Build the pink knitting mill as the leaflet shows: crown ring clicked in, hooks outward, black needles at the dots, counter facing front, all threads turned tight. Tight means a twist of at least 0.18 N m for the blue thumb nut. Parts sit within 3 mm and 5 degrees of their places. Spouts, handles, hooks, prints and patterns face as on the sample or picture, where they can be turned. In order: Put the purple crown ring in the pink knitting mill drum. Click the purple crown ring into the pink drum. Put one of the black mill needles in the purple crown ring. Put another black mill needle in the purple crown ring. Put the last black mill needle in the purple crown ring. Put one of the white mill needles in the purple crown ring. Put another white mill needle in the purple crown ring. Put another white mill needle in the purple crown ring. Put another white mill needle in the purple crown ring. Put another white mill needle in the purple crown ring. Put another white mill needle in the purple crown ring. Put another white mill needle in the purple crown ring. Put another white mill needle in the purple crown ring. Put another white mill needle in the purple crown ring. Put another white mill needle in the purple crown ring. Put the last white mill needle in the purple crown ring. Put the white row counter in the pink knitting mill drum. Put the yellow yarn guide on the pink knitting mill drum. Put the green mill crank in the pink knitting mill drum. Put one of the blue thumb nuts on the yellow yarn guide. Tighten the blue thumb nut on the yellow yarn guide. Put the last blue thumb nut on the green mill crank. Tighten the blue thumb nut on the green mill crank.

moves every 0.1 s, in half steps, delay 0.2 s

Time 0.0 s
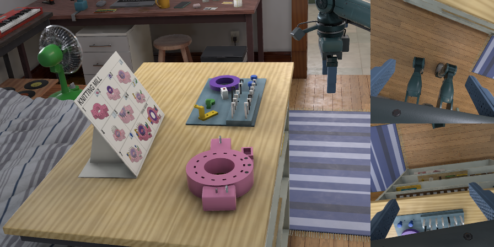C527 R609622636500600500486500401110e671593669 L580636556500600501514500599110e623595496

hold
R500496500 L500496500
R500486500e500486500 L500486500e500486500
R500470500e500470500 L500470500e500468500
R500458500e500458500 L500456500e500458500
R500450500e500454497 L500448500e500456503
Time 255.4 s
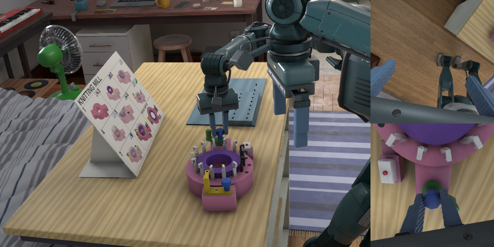C527 R507680578500600501401500486024e545631642 L534605443499600500489500599110e598579413

R500502500500610500500
R500502500500610500500
R500502500500612500500
R500502500500606500500
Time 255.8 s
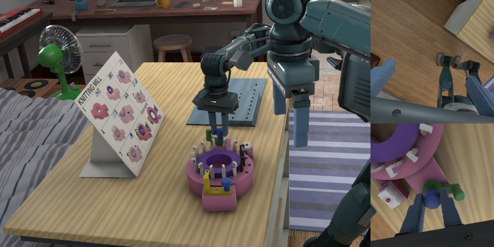C527 R507680578500600500415500553024e545632642 L534605443499600500489500599110e598579413

R500502500500580500500
R500502500500554500500
R500502500500540500500
R500502500500538500500
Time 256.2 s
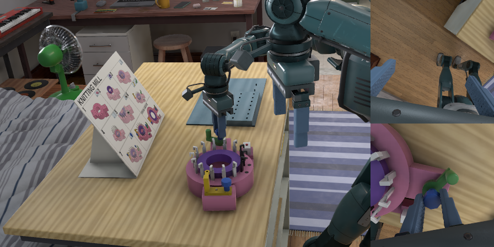C527 R507680578500600500467500594024e546634642 L534605443499600500489500599110e598579413

R500502500500536500500
R500502500500540500500e499496499
R500502500500566500500
R500502500500596500500
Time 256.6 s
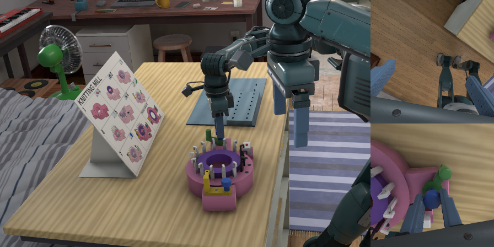C527 R507680578500600500495500600024e546635642 L534605443499600500489500599110e598579413

R500502500500610500500
R500504500500610500500
R500504500500612500500
R500504500500606500500
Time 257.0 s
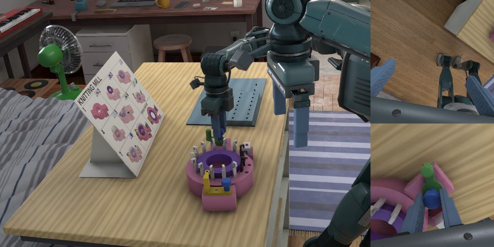C527 R507680578500600500561500579024e546635642 L534605443499600500489500599110e598579413

R500504500500580500500
R500504500500552500500
R500504500500540500500
R500504500500538500500
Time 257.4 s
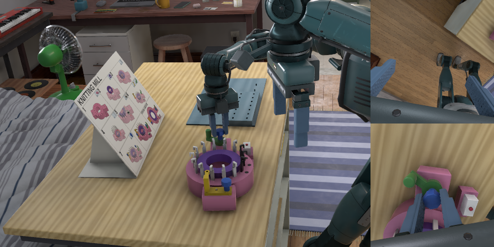C527 R507680578500600500598500520024e546637641 L534605443499600500489500599110e598579413

R500504500500536500500
R500504500500534500500
R500504500500522500500
hold
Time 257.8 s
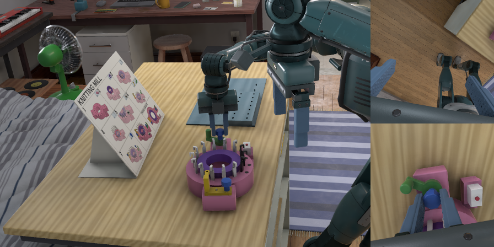C527 R507680578500600500600500493024e546638641 L534605443499600500489500599110e598579413

hold
R500500500500500500500
hold
hold
hold
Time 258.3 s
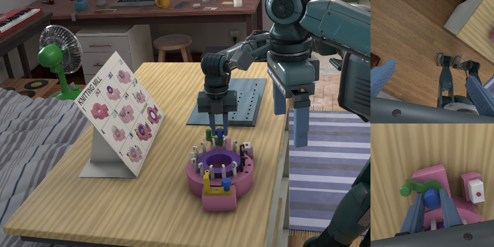C527 R507680578500600500599500489024e546638641 L534605443499600500489500599110e598579413

R500502500500452500510
R500502500500406500500
R500502500500388500500
R499500499500388500500
R499500499500388500500
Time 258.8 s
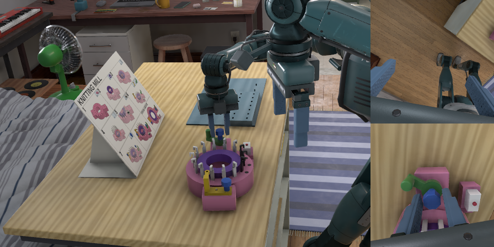C527 R507681578500600500595500532034e546637641 L534605443499600500489500599110e598579413

R500500500500388500500
R501500501500388500500
R500500500500388500500
R500500500500388500500
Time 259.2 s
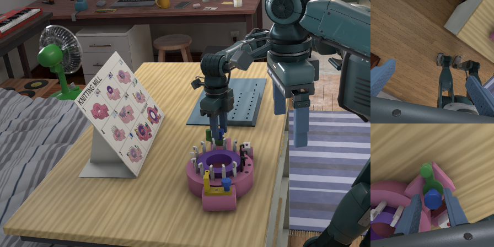C527 R507681578500600500539500592034e546636641 L534605443499600500489500599110e598579413

R500500500500388500500
R500500500500388500500e500486506
R500500500499388501500
R500500500499388501500
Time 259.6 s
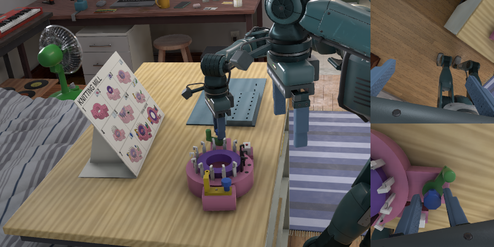C527 R507681578500600501458500591034e546634642 L534605443499600500489500599110e598579413

R500500500500388500500
R500500500500388500500
R500500500500386500500
R500500500500388500500
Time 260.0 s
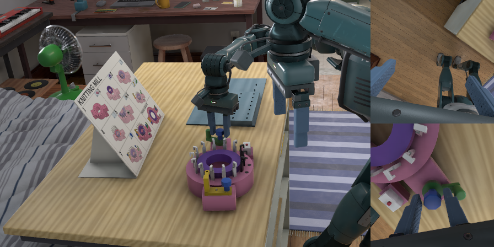C527 R507681578500600500405500530034e546633642 L534605443499600500489500599110e598579413

R500500500500390500500
R500500500500388500500
R500500500500388500500
R500500500500388500500
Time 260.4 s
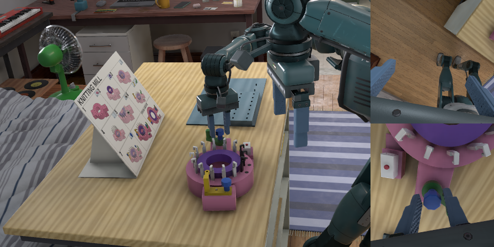C527 R507681578500600500409500459034e546632642 L534605443499600500489500599110e598579413

R500500500501388501500e499488501
R500500500501390501500
R500500500500388500500
R500500500500388500500
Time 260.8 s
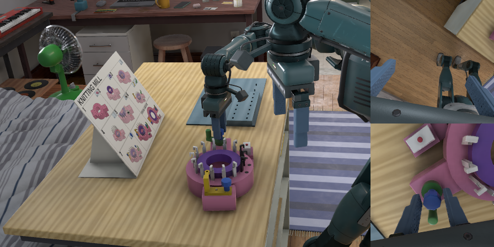C527 R507681578500600500470500405034e545630642 L534605443499600500489500599110e598579413

R499500501500396500500
R500500500500434500500
R500500500500478500500
hold
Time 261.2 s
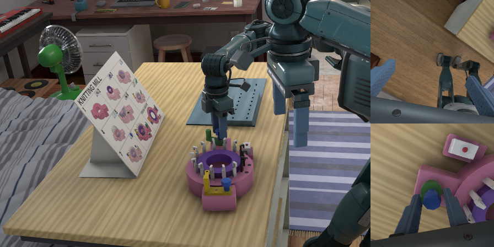C527 R507681578500600500549500413034e545629643 L534605443499600500489500599110e598579413

hold
R500500500500500500486
hold
hold
hold
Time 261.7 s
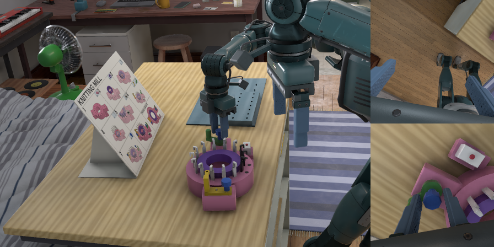C527 R507681578500600500558500418034e545629643 L534605443499600500489500599110e598579413

hold
hold
R500500500501500499493
R500500500501500499504
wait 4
R500500500500546500500
R500500500500594500500
